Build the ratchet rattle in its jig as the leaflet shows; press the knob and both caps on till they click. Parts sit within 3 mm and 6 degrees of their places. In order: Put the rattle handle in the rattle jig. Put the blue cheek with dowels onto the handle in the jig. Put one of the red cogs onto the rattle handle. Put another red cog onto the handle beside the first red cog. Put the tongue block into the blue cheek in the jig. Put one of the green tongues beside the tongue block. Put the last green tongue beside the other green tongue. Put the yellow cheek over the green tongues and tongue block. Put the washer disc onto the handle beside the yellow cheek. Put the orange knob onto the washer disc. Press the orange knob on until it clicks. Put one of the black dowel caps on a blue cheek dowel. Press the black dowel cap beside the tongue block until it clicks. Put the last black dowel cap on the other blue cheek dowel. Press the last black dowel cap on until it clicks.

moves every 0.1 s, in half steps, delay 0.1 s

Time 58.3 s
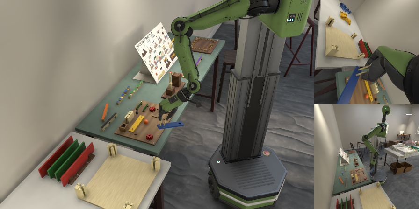C537 R504737530466593514412474461013t515527624i515565626m507545564r490542556e528648585

R538448493492516514500
R521470497
R506492499499502503500
hold
hold
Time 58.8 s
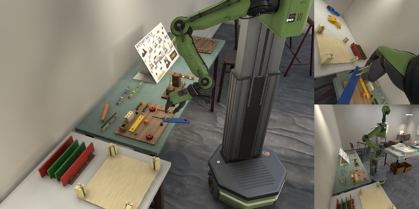C537 R511727528460591512411465470013t515527624i515565626m507545564r490542556e528647583

hold
hold
R503504501
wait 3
B500500496
B500500485
B500500469
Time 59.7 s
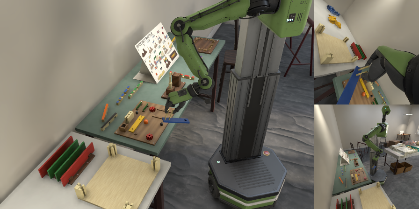C537 R511728529460591513411465470013t515527624i515565626m507545564r490542556e528647583

R500504504 B500500454
B500500441
B500500433
R501502502 B500500430
R501502502500502500500 B500500430
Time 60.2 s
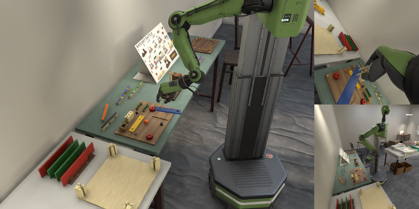C537 R500728554463591520407465487013t515527624i515565626m507545564r490542556e526647604

R501502499 B500500435
R501502499500500500500 B500500443
R501502498 B500500455
B500500469
R501502496 B500500485
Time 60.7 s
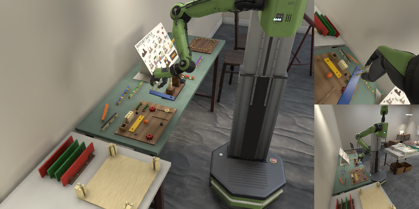C537 R493728588468591528407465508013t515527624i515565626m507545564r490542556e530647631

R502502494 B504500497
B513500502
B524500502
B534500501
B543500500
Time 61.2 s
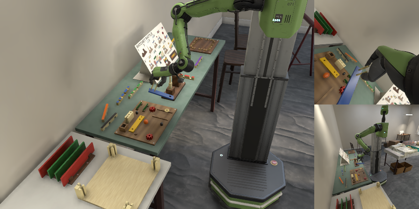C537 R492727587469591528407465511013t515527624i515565626m507545564r490542556e530647629

B552500500
B559500500
B563500500
B567500500
B569500500
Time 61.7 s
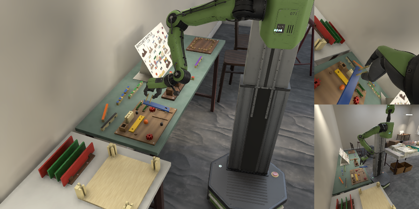C537 R485727559469591528407465511013t515527624i515565626m507545564r490542556e523647601

B568500500
B566500500
B561500500
B556500500
B549500500
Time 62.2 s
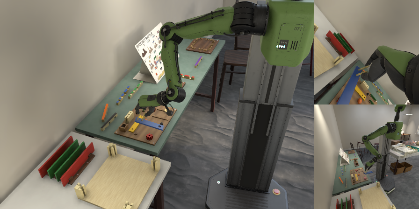C537 R476728524469591529407465510013t515527624i515565626m507545564r490542556e515647567

B540500500
B530500500
B520500500
B510500500
B502500497
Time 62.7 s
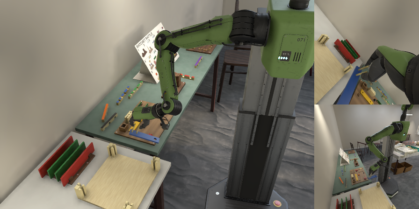C537 R472728505469591529407465510013t515527624i515565626m507545564r490542556e510647547

B499500491
B499500483
B499500474
R500504500 B500500466
B500500459
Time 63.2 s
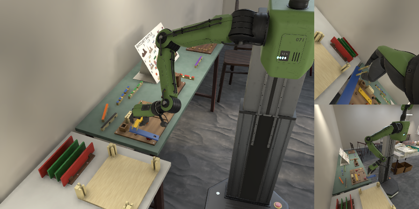C537 R472727512470591530408465515013t515527624i515565626m507545564r490542556e512647552

B500500452
B500500445
B500500439
R502502501 B500500434
B500500430
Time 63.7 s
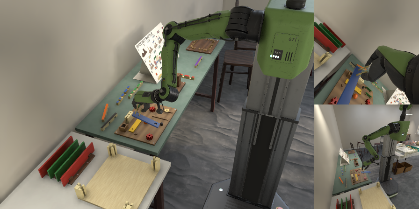C537 R474728541476591535412465532013t515527624i515565626m507545564r490542556e521647573

B500500425
B500500422
B500500419
B500500418
B500500416
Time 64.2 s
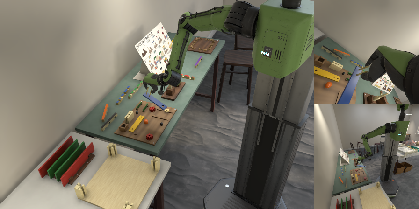C537 R487728581487591540424465555013t515527624i515565626m507545564r490542556e541647599

B500500416
B500500416
B500500417
B500500419
B500500421
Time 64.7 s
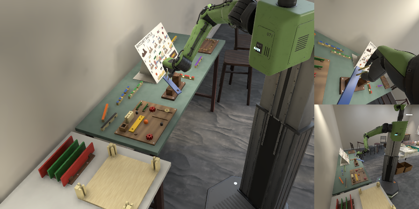C537 R511728617499591542443465574013t515527624i515565626m507545564r490542556e571647621

B500500425
B500500430
B500500435
B500500440
B500500446
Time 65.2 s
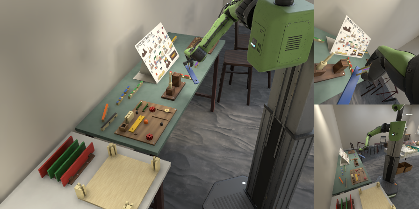C537 R544728645510591541465465587013t515527624i515565626m507545564r490542556e602647631

B500500452
B500500459
B500500467
B500500475
R496502498 B500500482
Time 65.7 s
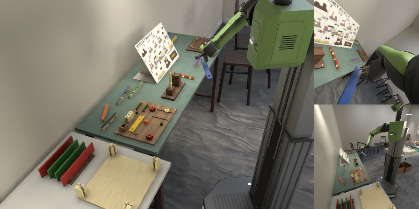C537 R571728658518591538483465592013t515527624i515565626m507545564r490542556e622647633

B500500490
hold
hold
hold
R483498517504506502500 B500500500
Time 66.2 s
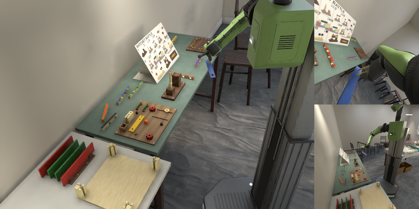C537 R575727659519591538486465592013t515527624i515565626m507545564r490542556e626647633

R465494536508512506500
R445492553509520508500
R434488565508526509500
R429488561502532509500
R430490550497534508500
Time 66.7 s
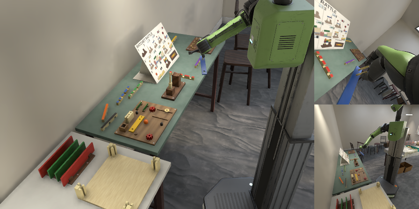C537 R565725670520590540501459591013t515527624i515565626m507545564r490542556e620656630

R428494533491532508500
R428496520485530507500
R425498504480526507500
R423498490476522505500
R424498479473516505500
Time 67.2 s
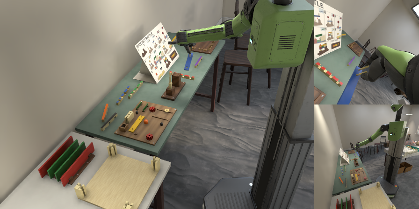C537 R546724677524595522530471591013t515527624i515565626m507545564r490542556e596669622

R428496472473512505500
R437494470478508506500
R447498472483504504500
R465514480485502505500
R478528490491500505500
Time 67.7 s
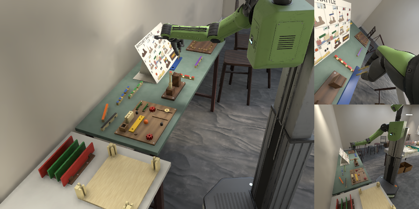C537 R528723670521598498541493591013t515527624i515565626m507545564r490542556e575669616

R490532498495500504500
R497526500
hold
R500506500
hold
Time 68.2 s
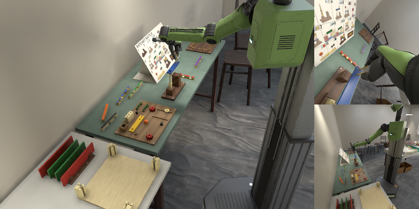C537 R525728668519598493541499591013t515527624i515565626m507545564r490542556e571669613

hold
hold
hold
R498500501500500500500
hold
hold
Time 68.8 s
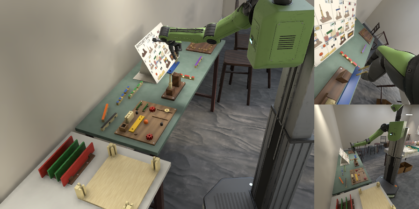C537 R525729668518598493541499591013t515527624i515565626m507545564r490542556e571669613

hold
R500508500
R500514500
R499516498500498503500
R499512498
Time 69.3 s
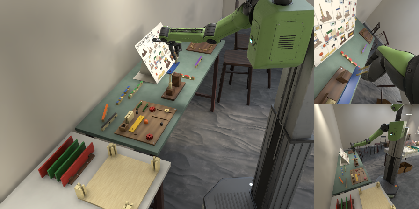C537 R525730669518598493541499591013t515527624i515565626m507545564r490542556e571669613

R502510499500500500500
hold
R500504500
hold
hold
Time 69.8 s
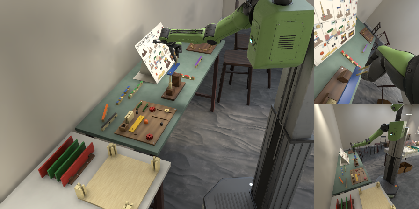C537 R525731668518598493540499591013t515527624i515565626m507545564r490542556e571670613

hold
R497506500
R498520501e500516500
R500536500e500536500
R500548500e500546500
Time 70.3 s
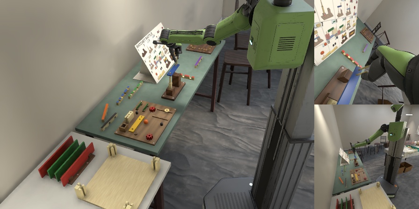C537 R525734668517598493540500591013t515527624i515565626m507545564r490542556e571671613

R497552500e499544498
R497550500e499544498
R497538500e500540500
R500520500
R500506500
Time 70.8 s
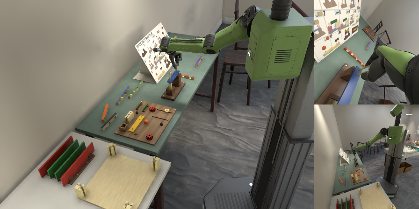C537 R525746668517598493540499592013t515527624i515565626m507545564r490542556e571683613

hold
hold
hold
R500510500
R500518500498502501500
